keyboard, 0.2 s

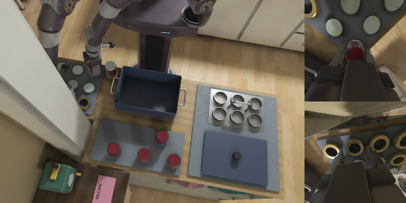R -358 1025 449, 0 100 1, -99 0 15, 73. L -238 1019 606, -16 98 -6, -34 0 94, 56. Base. Camera 1080, 4 92 39, 100 -4 0

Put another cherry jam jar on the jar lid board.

L> d1 f1 z22
